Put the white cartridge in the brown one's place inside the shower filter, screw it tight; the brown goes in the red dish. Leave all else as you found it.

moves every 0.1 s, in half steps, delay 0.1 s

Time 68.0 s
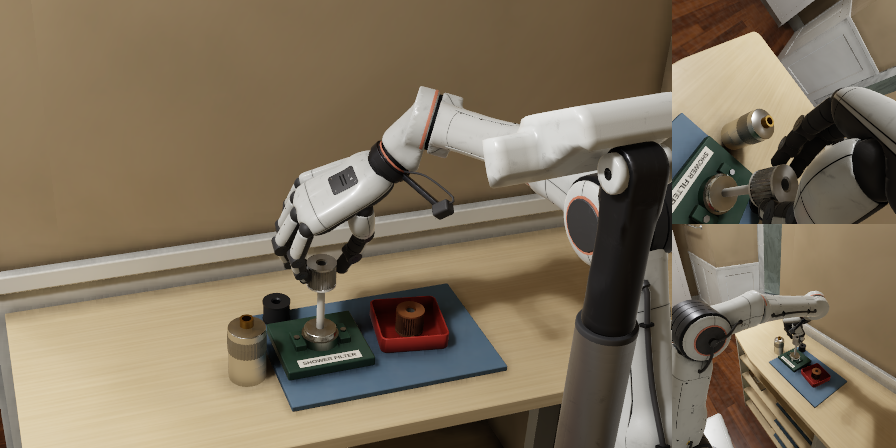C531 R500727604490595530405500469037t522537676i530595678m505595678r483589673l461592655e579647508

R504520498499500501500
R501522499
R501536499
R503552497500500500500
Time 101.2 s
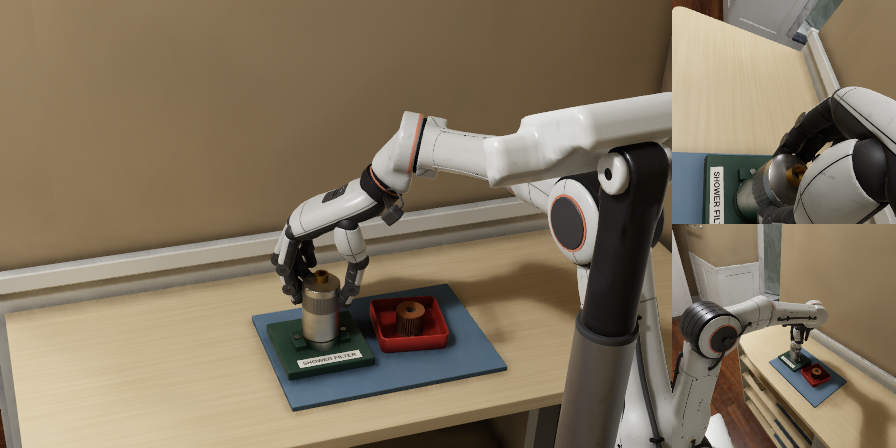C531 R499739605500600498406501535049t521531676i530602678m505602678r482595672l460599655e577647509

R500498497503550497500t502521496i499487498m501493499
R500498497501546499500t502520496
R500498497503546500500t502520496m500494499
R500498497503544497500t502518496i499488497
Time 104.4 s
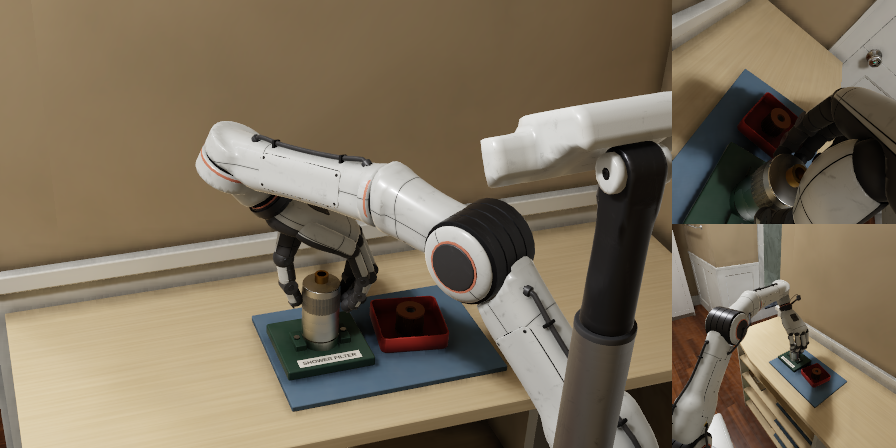C531 R499740605501600499592500539057t522527677i530605678m506605678r482598672l460602655e548663518

R500496497500418503500t499496500
R503496497500412503500m500501500
R501496496500410503500r500502500
R501496496502412504500
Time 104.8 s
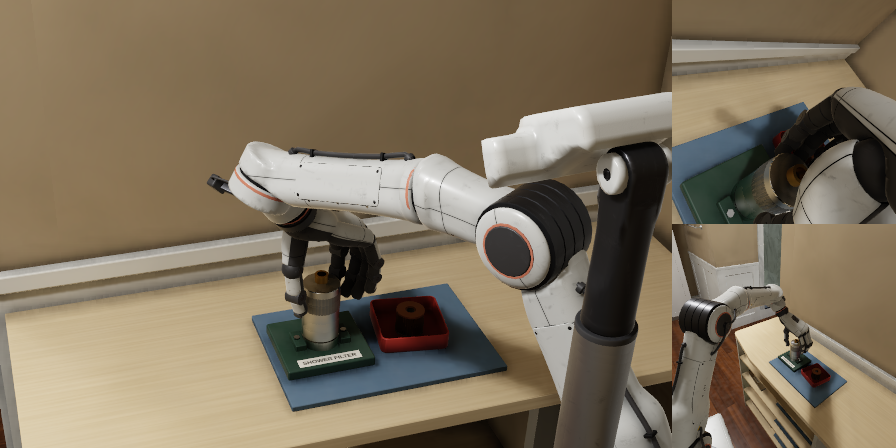C531 R499740605501600498544501590066t521523677i530610678m506610678r482610672l460613655e562650507

R503496497502416504500t500501500
R503496497502422504500
R503496497502430504500
R503496497502442504500
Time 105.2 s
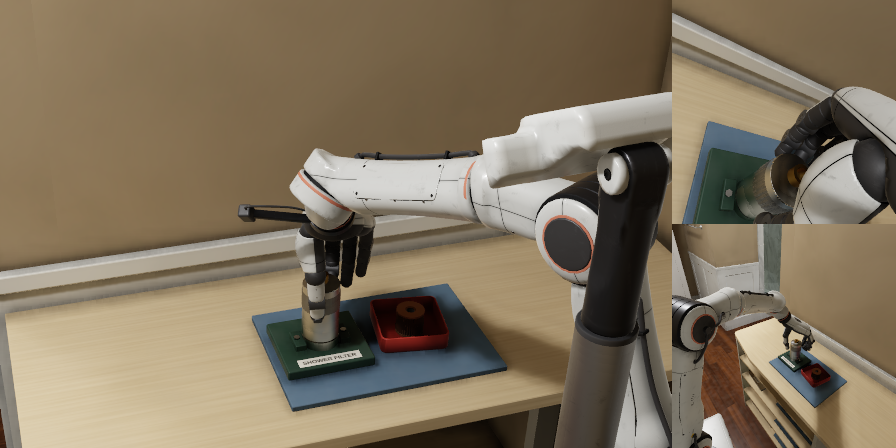C531 R499740605501600498493502600065t521523677i530610678m506609678r482610672l460613655e574645500

R504496498502450504500
R506496500500454503500
R506496500500456503500
R503496500500456503500
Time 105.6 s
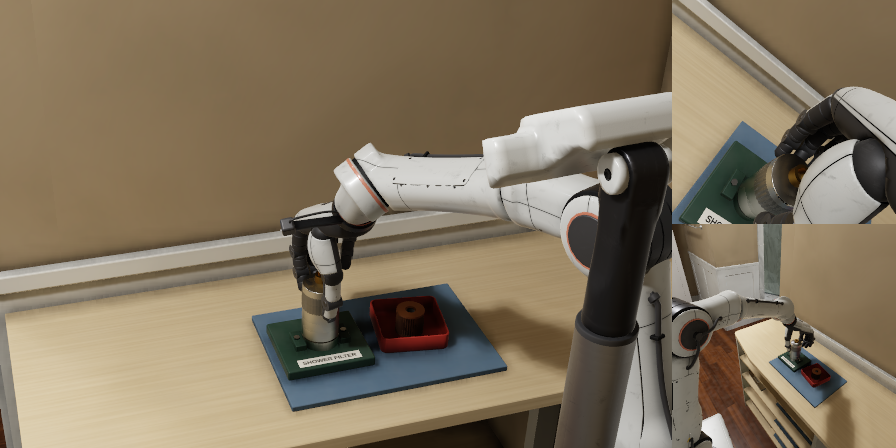C531 R499740604501600499456502590065t521523677i530610678m506609678r482610672l460613655e577644499

R503496500500456503500
R504496501500458503500
R506498500500458503500
R504498498500456503500
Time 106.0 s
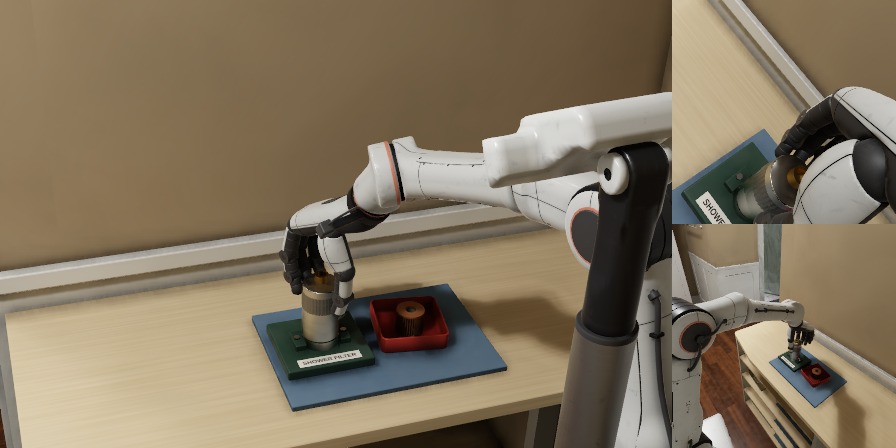C531 R499739604501600500430501571065t521523677i530610678m506609678r482610672l460613655e578645502

R503498500499454501500
R503496500499448501500
R504498501497444503500
R504498501497444503500
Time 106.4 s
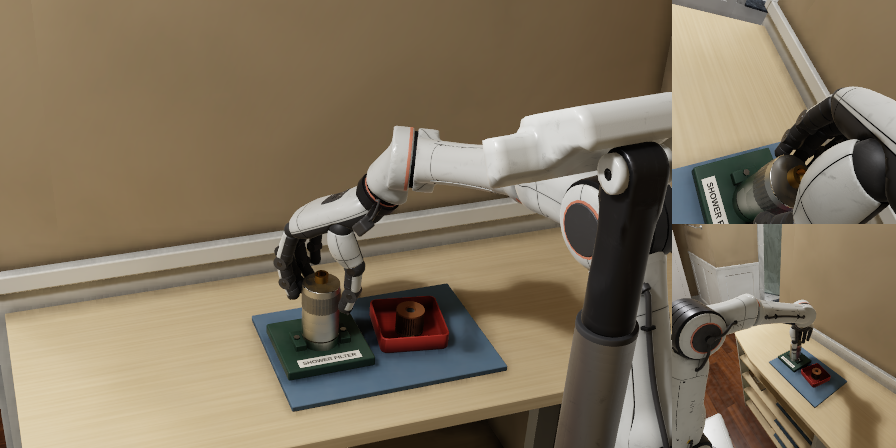C531 R499739604501600500408501540065t521523677i530610678m506609678r482610672l460613655e577647509

R503498500499436501500
R503498500499424501500
R504500501499418501500
R506500503497416500500
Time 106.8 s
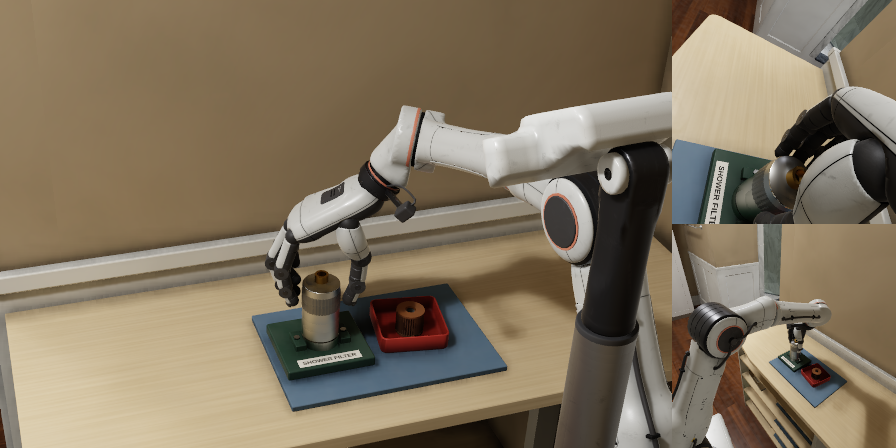C531 R499739604501600501401501490065t521523677i530610678m506609678r482610672l460613655e572655523

R504498501496416502500
R503500500497420500500
R503500500496424499500
R503500500496432499500
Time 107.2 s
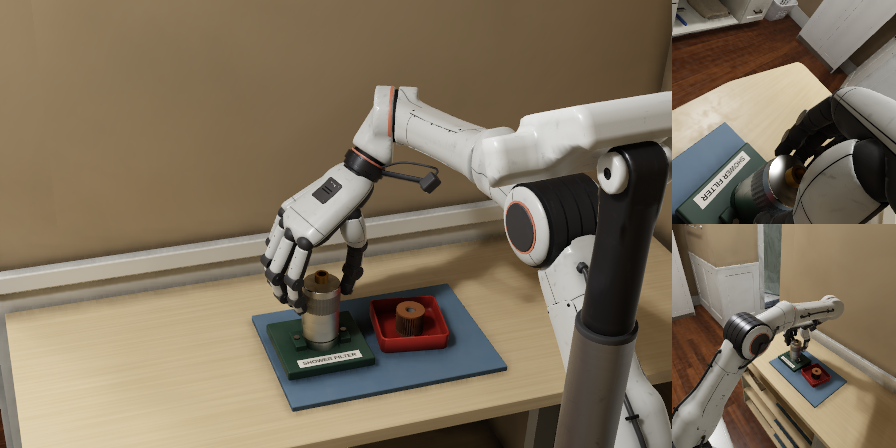C531 R500739605499600501425500434065t521523677i530610678m506609678r482610672l460613655e564669539

R503500500497458497500
hold
hold
hold
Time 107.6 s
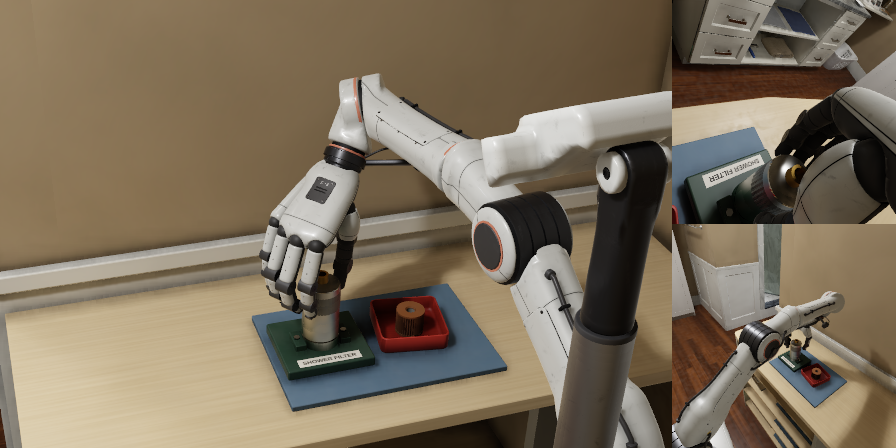C531 R500739605500600500444500417065t521523677i530610678m506609678r482610672l460613655e560676543

R503500500t500502500i500497499m500497499r500498500l501499500
R501500501500504500500t500508500i500494499m500494499r500492500l501494500
R501500499500506500500t500505500r500490500l500490500
R503498497500512500500t500504500i500496500m500495500r500495500
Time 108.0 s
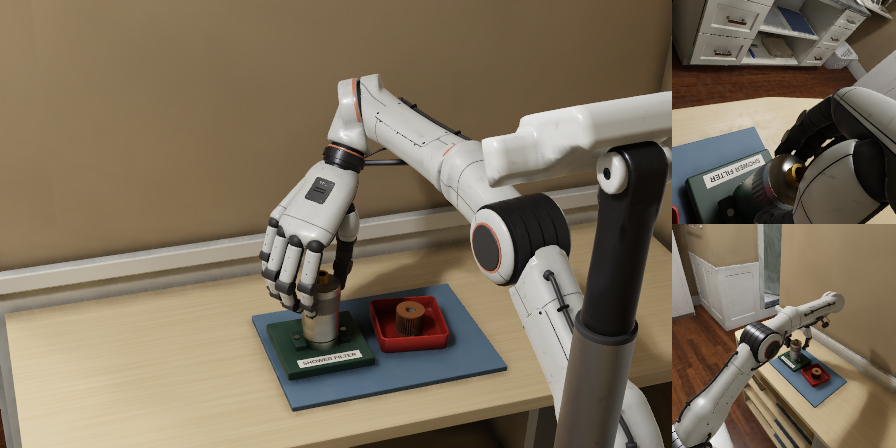C531 R500740605501600500442500418056t521528677i530606678m506605678r482605672l461609655e560676543

R501498499500528500500t500499500i500497500m500496500r500497500
R501496499501548501500i500496500m500501500
R503496497501566501500t501507499i499498500m500499500r500498500l500499500
R503496497501578501500t502521496i499492499m500496499
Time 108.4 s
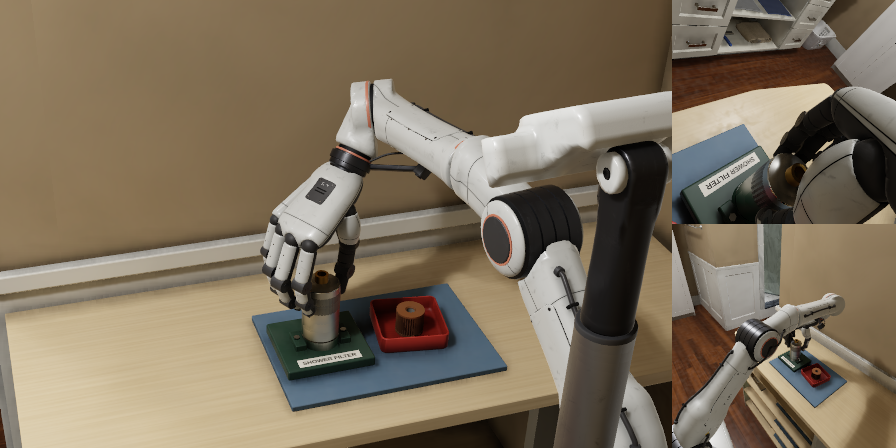C531 R500740605501600499423500436054t521528677i530603678m506603678r482600672l461603655e566666536

R503496497503584503500t503533492i499485497m500492498
R500496497504588501500t503534491i499482496m500491498
R498496496504588501500t502533491i499481496m500489497r500498500l500498500
R498496496504580501500t502531492l500497500
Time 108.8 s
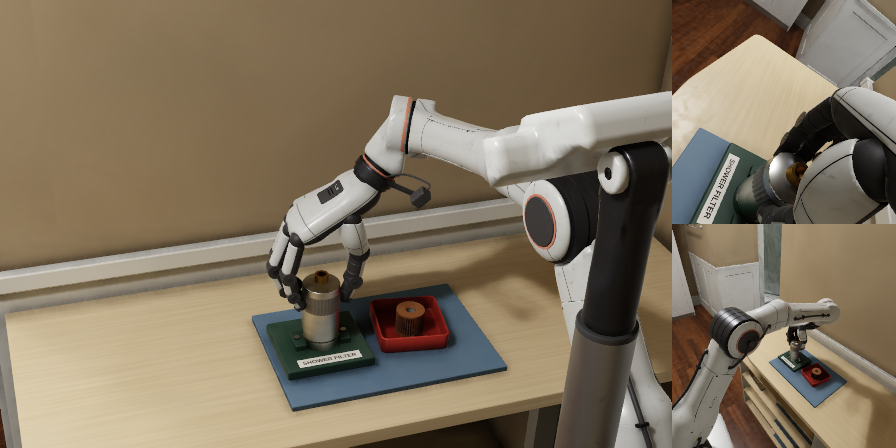C531 R500740605501600498400501495049t522532676i530603678m505602678r482599672l461602655e574652519

R498496496504570501500t502529493i499483497m501491498r500498500
R499496499503564500500t502527493i499485497m501492498
R499496499504556498500t502525494i499486497
R499496499504550498500t501522495i500487497m500493498
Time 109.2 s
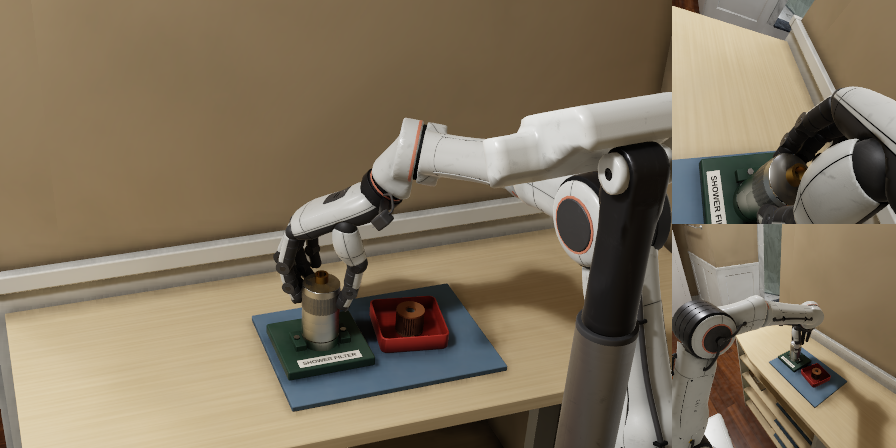C531 R499740605500600498411501545049t521532676i530602678m506602678r482597672l460600656e577647507

R500496497504546498500t501521496i500488498
R499496499501546499500t501520496i499489498m500494499
R499498499501544499500t502519496
R499496499503544497500t502518496i499490498
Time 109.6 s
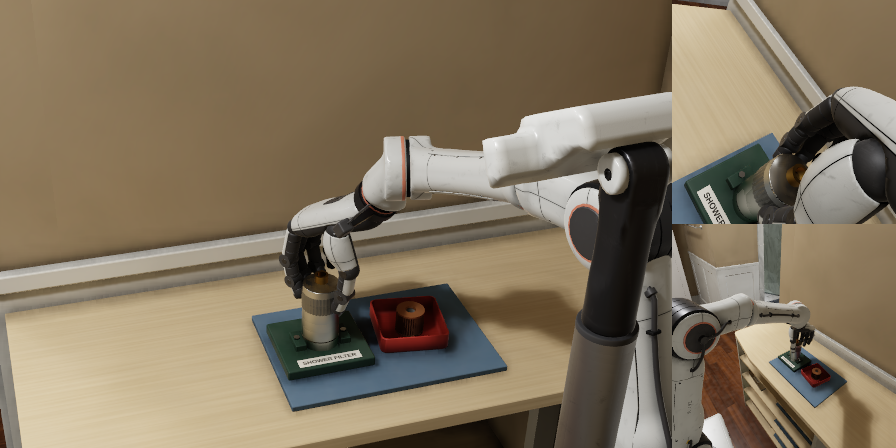C531 R499740605500600498432501573050t520531677i530602678m505602678r482597672l460600656e578645501

R500498497503542497500
R499498499501544499500t502517496
R500498500501546499500t502517497i500491498
R500498500500548497500
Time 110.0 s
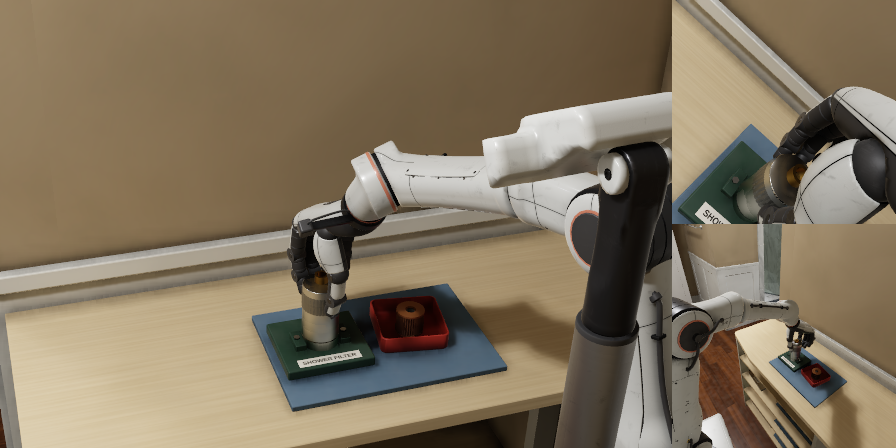C531 R499740605499600499464501593050t520531676i530602678m505602678r482597672l460600656e577644499

R500498500500552497500t502518496i500490498
R500496500501554499500i499490498
R500496500501568496500
R500498500501584496500t502519496
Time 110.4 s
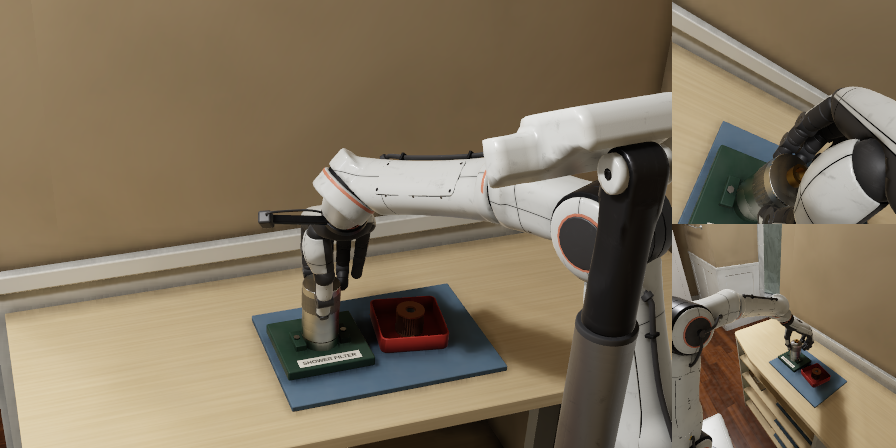C531 R499740605499600499499501600050t520531676i530602678m505602678r482597672l460600656e571646501

R500496500500594497500i499489498
R501496501500592497500m501494498
R503496500500590497500
R503496500500588497500
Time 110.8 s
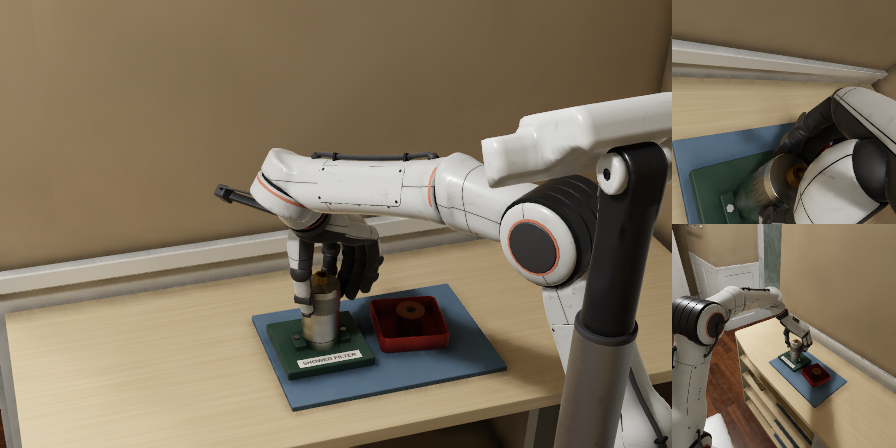C531 R499740605499600500562501578050t521531676i530602678m506602678r482597672l460600656e556654511

R503496500498584496500
R503496500497576497500
R504496498499570499500
R504496498500556500500
